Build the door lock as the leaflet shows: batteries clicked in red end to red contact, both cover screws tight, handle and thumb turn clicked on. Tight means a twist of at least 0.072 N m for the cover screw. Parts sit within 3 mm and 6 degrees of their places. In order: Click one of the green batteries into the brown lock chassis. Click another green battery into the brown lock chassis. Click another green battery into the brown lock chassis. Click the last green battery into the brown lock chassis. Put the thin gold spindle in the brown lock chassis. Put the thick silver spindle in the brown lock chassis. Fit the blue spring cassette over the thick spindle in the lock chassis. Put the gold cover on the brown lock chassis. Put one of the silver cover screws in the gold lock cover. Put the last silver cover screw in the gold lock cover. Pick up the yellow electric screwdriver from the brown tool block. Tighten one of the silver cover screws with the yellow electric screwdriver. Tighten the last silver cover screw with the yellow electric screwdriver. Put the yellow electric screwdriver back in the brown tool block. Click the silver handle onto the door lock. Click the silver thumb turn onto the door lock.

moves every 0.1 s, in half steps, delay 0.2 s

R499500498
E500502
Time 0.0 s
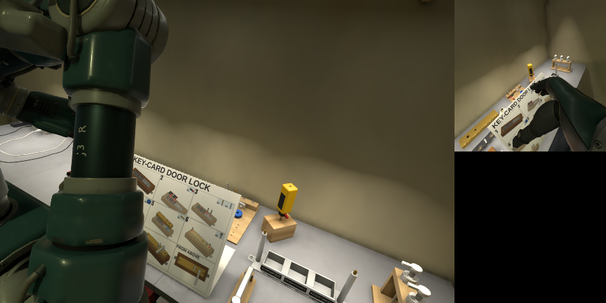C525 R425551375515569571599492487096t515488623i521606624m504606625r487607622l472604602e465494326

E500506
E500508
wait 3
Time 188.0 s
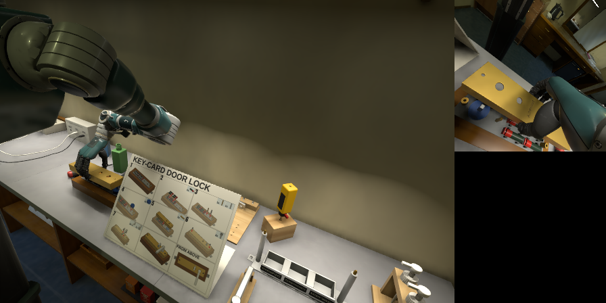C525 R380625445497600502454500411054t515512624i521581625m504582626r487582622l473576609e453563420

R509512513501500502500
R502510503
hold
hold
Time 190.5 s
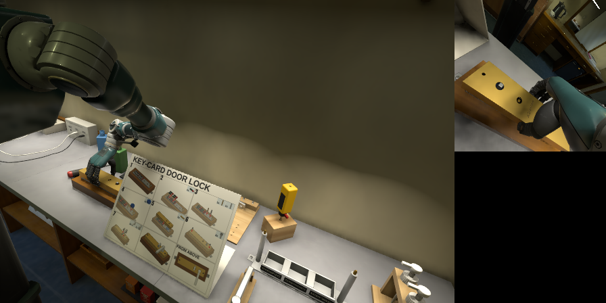C525 R383638450494600502455499411054t516512625i521581625m504581626r488581622l473576609e449565419

R499508498
R497508499
hold
R499496498
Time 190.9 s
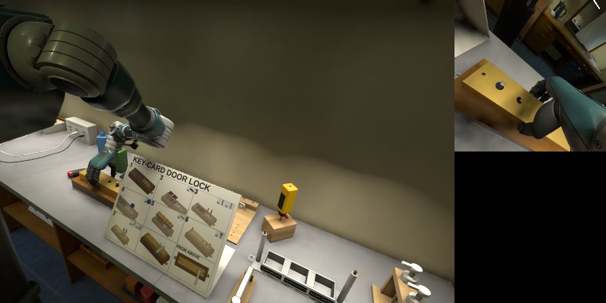C525 R383640450494600502455499411054t516512625i521581625m504581625r488581622l473576609e448566419

Rt499527495
R499498498
hold
hold
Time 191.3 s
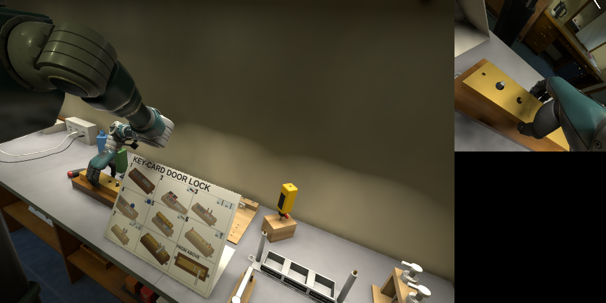C525 R383640450494600503455500411054t515512624i521581625m504581625r488581622l473576609e448566419

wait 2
R498498501500498500500
R498500501
R499502498
hold
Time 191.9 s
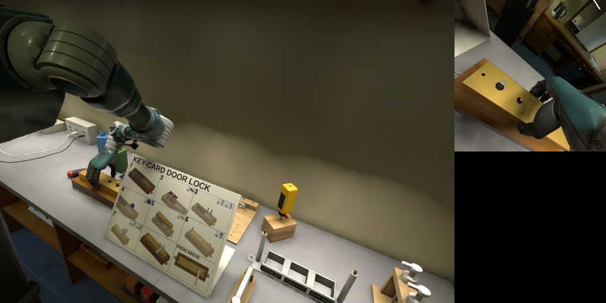C525 R383640450494600502456499410054t515512624i521581625m504581625r488581622l473576609e447566419

R499500498
hold
hold
R498500497t500524496i500485498m500493499
Rt500511499i500493500m500497500r500499500
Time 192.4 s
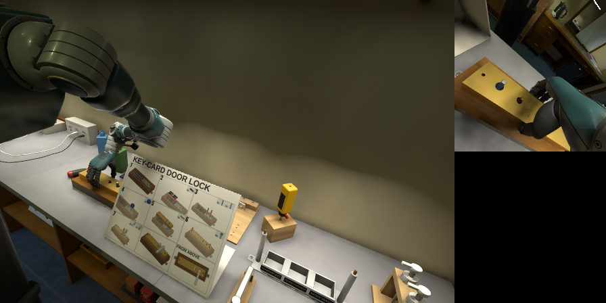C525 R383641450494600502456499410055t515511624i521581625m504581626r488581622l473576609e447566419

Rt500499500i500501500m500501500r500501500
R499500498m500501500l500501500
Rt500499500i500502500m500502500r500502500l500502500
Rt500499500i500502500m500502500r500503500l500503500
Rt500497500i500504500m500504500r500504500l500505500
Rt500491500i500509500m500509500r500509500l500512500
Rt500492500l500513499
Rt500495500
